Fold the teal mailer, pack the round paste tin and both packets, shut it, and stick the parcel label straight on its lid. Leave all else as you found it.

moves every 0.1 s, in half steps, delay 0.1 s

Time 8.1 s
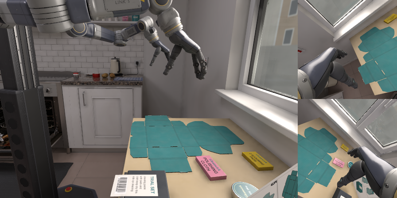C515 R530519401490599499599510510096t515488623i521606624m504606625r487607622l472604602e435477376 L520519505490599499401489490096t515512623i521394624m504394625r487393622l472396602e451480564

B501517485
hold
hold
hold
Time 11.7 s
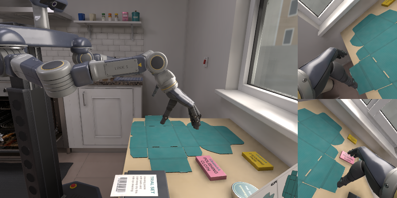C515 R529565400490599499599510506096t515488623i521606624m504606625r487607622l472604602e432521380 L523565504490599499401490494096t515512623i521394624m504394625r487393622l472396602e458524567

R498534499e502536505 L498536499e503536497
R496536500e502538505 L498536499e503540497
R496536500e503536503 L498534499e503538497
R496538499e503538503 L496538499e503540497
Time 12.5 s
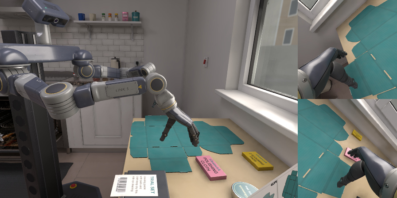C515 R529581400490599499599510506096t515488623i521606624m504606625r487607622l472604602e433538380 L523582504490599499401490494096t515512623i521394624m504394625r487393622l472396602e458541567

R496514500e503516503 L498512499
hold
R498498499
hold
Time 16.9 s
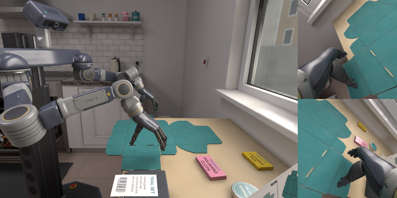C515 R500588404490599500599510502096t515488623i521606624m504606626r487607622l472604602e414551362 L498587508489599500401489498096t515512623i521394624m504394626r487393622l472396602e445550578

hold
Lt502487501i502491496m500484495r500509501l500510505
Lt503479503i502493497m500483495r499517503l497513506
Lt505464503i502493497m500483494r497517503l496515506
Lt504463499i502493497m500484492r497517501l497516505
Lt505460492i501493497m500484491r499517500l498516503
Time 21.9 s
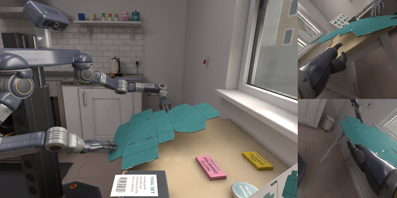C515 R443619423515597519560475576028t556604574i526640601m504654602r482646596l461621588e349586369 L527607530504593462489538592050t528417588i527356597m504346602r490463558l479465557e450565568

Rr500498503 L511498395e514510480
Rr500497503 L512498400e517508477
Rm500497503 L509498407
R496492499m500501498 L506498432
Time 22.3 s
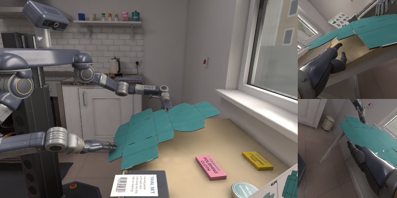C515 R443619424516597519560475576028t556604574i526640601m505653603r483646597l461621588e349586369 L530607509504593463489537592050t528417587i527356597m504346602r490463558l479462555e453568563

R492478499m500502497r499498503 L502496467
R498458512499506502500r499498503 L498498493
R510438536497516503500m499503495r499500500
R528436555497524503500r500502498 Lm501498496
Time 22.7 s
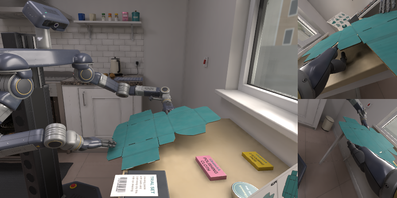C515 R442615424515597519562476575027t556604574i526640601m505651605r482643600l461621588e349586368 L530607500504593463489537592050t528416587i527356597m504346602r490463558l479462555e455569560

R547454562497528503500m500500499 Lm501495493
R557470564499528504500
R563476566499528504500m500500499 Lm500499497
R565480567497528503500m500505494 Lm500503503
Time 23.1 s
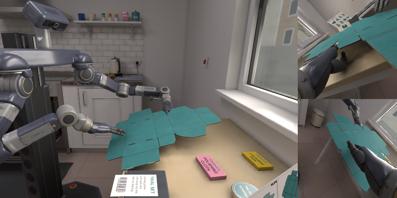C515 R452604437515598513576480562026t556604574i526641601m504649608r482645598l461621588e369590369 L531607500505593463489537592052t528416587i527356597m505342596r490463558l479462555e454569560

R565482567497528501500 Lm499507508
R567482568497528501500m500505494 Lm499507509
R568480568497528503500e623470548 Lm499505507
R552494554497522503500e592472541 Lm499505506
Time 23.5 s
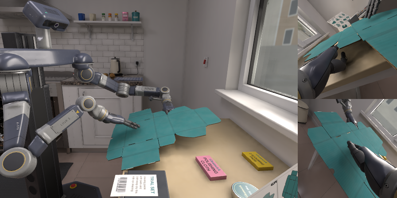C515 R467600451514599508588483545027t556604574i526641601m504651606r482645598l461621588e396591379 L531607500505593463489537592049t528416587i527356597m504349603r490463558l479462555e454569560

R525520524497510503500 Lm500502503
R504542501499502504500 Lm500497497
R497548497499500502500 Li499500500m501495494
R496556499m500501498 Lm501495494
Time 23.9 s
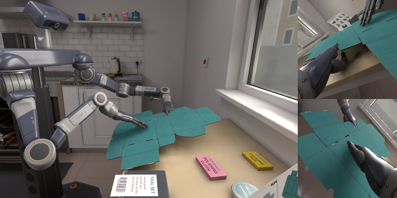C515 R474603458512599505592487537028t556604574i526641601m504652604r482645598l461621588e407589384 L531607500505593463489537592048t528417588i527357597m504351607r490463558l479462555e454569560

R496564499m500496504 Li499498498
R496560499m501496504r500501499 Li500497496m500497496
Ri501500499m502495505r501500499 Li500494492m500499499
R492530499i501497503m502495505 Li499494492m500500501
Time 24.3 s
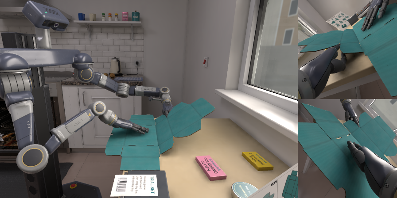C515 R475611458517598506592482536032t556604574i526645596m503657598r481647595l461621588e399594386 L530608500505593464489537592049t528417587i527359600m505346601r490463558l479462555e454569560

Ri501496503m503494505r501498502 Li498492490
Ri502496503m503494506r501498503 Li497492489
Ri502497502m503493505r502497503l500499500 L510478495501500503500i496492489
R491522496494500515500i502498501m503495504 L524454488507504503500m500500499
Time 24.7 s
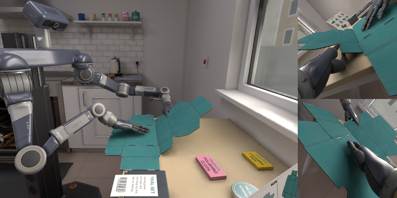C515 R475612458518598507592481535034t556604574i526646593m503658595r482648594l461621587e398595386 L530608500505593464490536593051t528416587i527354594m505346602r490463558l479462555e455568560

Ri502497503m503493507r502497503l499501498e518488496 L513432482514504503500i498498497m500500499
Ri502496504m502493509r501495505 L476422478518502503500i503505506m500501500
R490522498i502496505m502492510r501493507l499502497 L440424478518498503500i507510512e481466546
R490522498498500512500i501495506m502491511r501493508l498502497 L421436477518496503500i509512513e470470551
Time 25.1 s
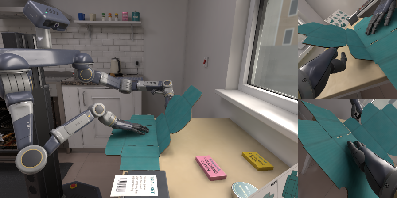C515 R475612458518598506592481535034t556604574i527647591m505658593r483649592l461621587e398594386 L532596497503596473491527596052t528416587i523352591m505347602r490463558l479462555e459561560

R492524499498500510500i501495507m502491512r501491510l498502497 L414454474520494503500i508510510m500499500e471474544
R492526499499498508500i501494507m501490512r501490511l498502496 L411468469523490502500e475470538
R493528497498498506500i501494507m501490512 L415482464524486505500i499497498e485464529
R492530499497498507500i501494507m501490513r500490511l499502496 L424490463524484505500i492490491
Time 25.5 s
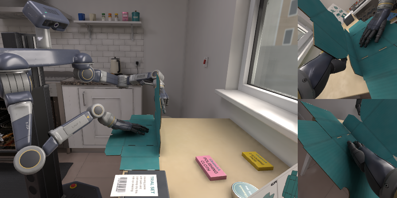C515 R475613458521598507591478534033t556604574i527646593m505657596r483647594l460622587e395596386 L512585492502600490483510598046t527417588i533366606m505346602r490463558l479462555e452552572

R492530499499498508500i501494508m501489513r500490511 L431500468521484506500t501500499i489488486
R493530497l500502497 L438506471519484505500i495494493
R494530498496500509500m501489513 L443512475517486506500t502499501i501498498
R492530499496500509500i500493508m501488513 L449518477515486506500i504499498
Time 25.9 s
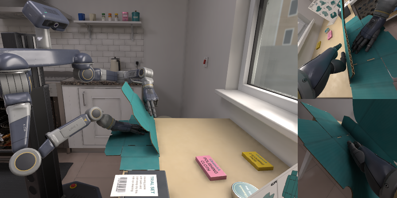C515 R475614458525596509590473534033t556604574i527646594m505657597r483647595l460622586e392597386 L499585487499600505472495596051t528417587i523355595m505346602r490463558l479462555e452547573

R492530499i500493509m501487514r500492509 L458520480513488505500t500499501i502500499e514476490
R493530497497498514500i500492509m501485515 L470516482511490504500t499500500i501502502
R493530497i500492509m501485516 L478516485507494503500t498501499
R493530497495500513500i500491509m501485516r500492509 L481518493504498501500t499503500
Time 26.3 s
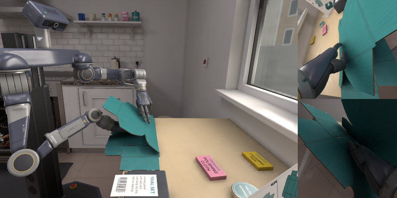C515 R476614458528595510589470534032t556604574i527645595m504656598r482646595l460622586e390598387 L490589483495599514464485592049t528415587i527355595m505346602r490463558l479462555e455542572

Rm501484516r500491510 L484518496t500504502i502503504
Rm501484516 Lt501505504i504504505
Ri501492509m501483516 Lt500506508i507506508
Ri501492509m501485515 Lt500506510i510508508
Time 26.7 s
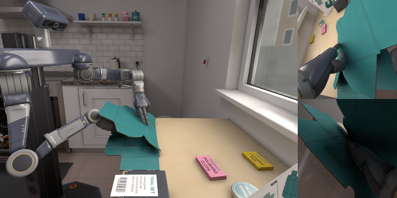C515 R476614458529595511589469534031t556604574i527644596m504655600r482645597l460622586e389599387 L488591482495599513462486591051t527417585i524355595m505346602r490463558l479462555e455543572

Rm501484515 Lt500504509i511509508
Ri500491509m501484515r501491509 Lt501502507i512506505
hold
Rm501483516
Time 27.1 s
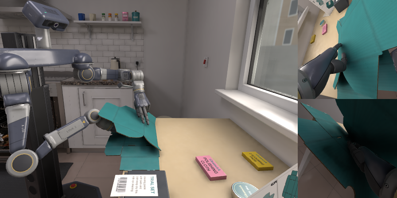C515 R476614458530595511589469534031t556604574i527644597m504655600r482645597l460622586e389599387 L488590482495599513461486591052t528419590i527357597m505346602r490463558l479462555e455543572

Rm501483516 L492510499507506503500
L492510499t499498494i497500500
Rm501482516 Lt498497491i496500500
Ri500492508 Lt499497490i496501501
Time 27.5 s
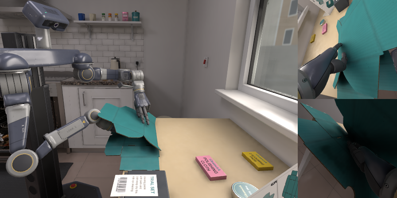C515 R476614458530595511589469534030t556604574i527643597m504654601r482645598l460622586e389599387 L488591483494599513461486591051t528416587i526355595m505346602r490463558l479462555e455543572

Li500504504
Rm501482516 Lt500501502i505506508
Lt499503511i509508510
Rl500502498
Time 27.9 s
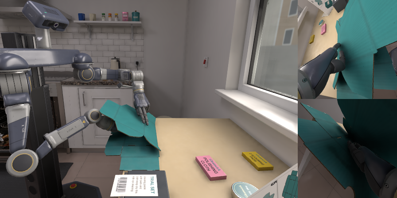C515 R476614458530595511589469534030t556604574i527643597m504654601r482645598l460622586e389599387 L487591483494599514462485591049t527414580i522354594m505346602r490463558l479462555e455543572

Rr500492508
hold
Ri500492507m501481517l500501498
Rr501492507
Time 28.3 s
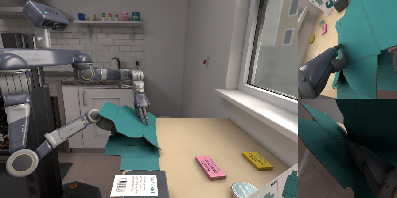C515 R476614458530595511589469534030t556604574i527643597m504654601r482645598l460624584e389599387 L488591482494599513461486591049t526416588i525356597m505346602r490463558l479462555e455543572

Rl500499500
Rr501493507l500499501
Ri500493507r501492508 Lt502501498i503496494
Rr501491509 Lt503502497i504496494
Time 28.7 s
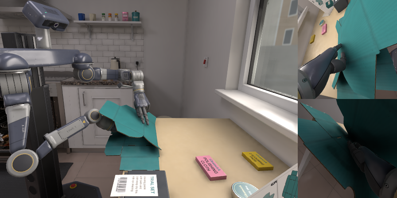C515 R476614458530595511589469534030t556604574i527643597m504654601r482644598l460623584e389599387 L488591482494599513461486591050t526416588i525356597m505346602r490463558l479462555e455543572

Ri500493508r501492508 Li505496494
Rm501480518 Lt501503501i506499497
Lt500503505i505503503
Rr500492508 Lt500503509i503507509
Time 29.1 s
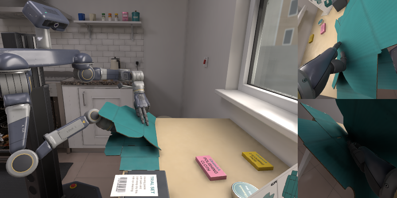C515 R476614458530595511589468534030t556604574i527643597m504654601r483644598l460623585e389599387 L487591483494599515462484591053t528417584i529352590m505346602r490463558l479462555e455543572

hold
hold
Lt500499499i498504505
Lt499499497i496506507
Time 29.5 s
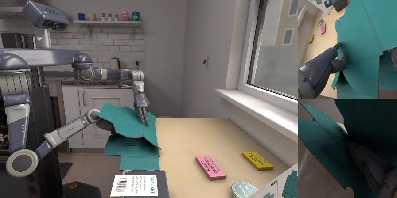C515 R476614458530595511589468534030t556604574i527643597m504654601r482644598l460623585e389599387 L487591482494599514462484591052t529417589i528354594m505346602r490463558l479462555e455543571

Lt499499497i495508509
Rm501479518 Li497510511
Lt500501501i499512512
Lt499502504i503512513
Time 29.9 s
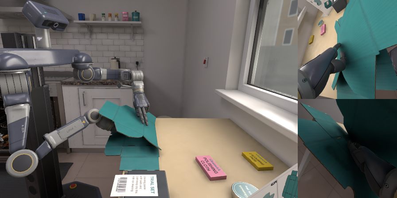C515 R476614458530595511589469534030t556604574i527643597m504654601r482644598l460623585e389599387 L487591482494599514463485592050t527416585i524355595m505346602r490463558l479462555e455543572

Ri500493507
hold
Rr501493508 Lt499500501i504502502
Li505501500
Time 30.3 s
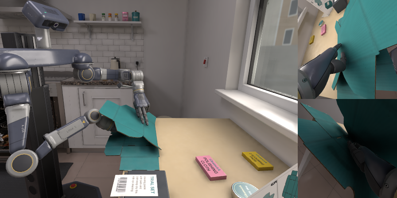C515 R476614458530595511588468534030t556604574i527643597m504654602r482644598l460623585e389599387 L487591482494599513462486592051t527417587i525356596m505346602r490463558l479462555e455543572

Ri500494507 Li506500499
Rr500494507 Lt500500503i507503503
Lt501502504i506507508
Ri500493507 Lt501504506i505511512
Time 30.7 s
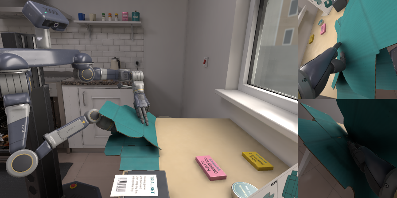C515 R476614458530595511589468534030t556604574i527643597m504654602r482645598l460623585e389599387 L487591482494599514462485591050t527415586i528353592m505346602r490463558l479462555e455543572

Ri500492507m500479518r501493507
Ri500493507r500494506
Ri500494506
hold
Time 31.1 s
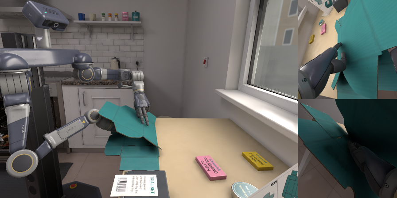C515 R476614458530595511588468534030t556604574i527643597m504654602r482644598l460623585e389599387 L488591482494599514462485591051t528417589i529356595m505346602r490463558l479462555e455543572

Rm501478518r500495505
Ri500494506
hold
Rr501494505
hold
Ri500495506
Rm500478519
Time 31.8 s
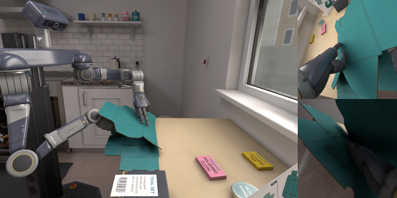C515 R476614458530595511589468534030t556604574i527643597m504654601r483644598l460623585e389599387 L487591482494599514462485591052t528417589i529356596m505346602r490463558l479462555e455543572

Rr500495506
Ri500495505
Ri499494506
Ri499494505
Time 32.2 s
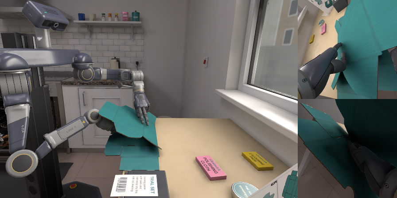C515 R476614458530595511588468534030t556604574i527644597m504654601r482645598l460623585e389599387 L487591482494599514462485591052t527417589i529356596m505346602r490463558l479462555e455543572

hold
Rm501477520
Ri500495506
Ri500495505
Ri500495506
Ri500494507m501476520
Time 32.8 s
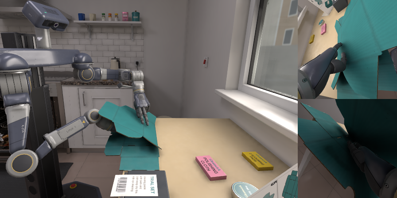C515 R476614458530595511589468534030t556604574i527643596m504654601r482645598l460623585e389599387 L487591482494599514462485591052t527417589i529356596m505346602r490463558l479462555e455543572

hold
Ri500494506r501495506
hold
hold
Rm501476520
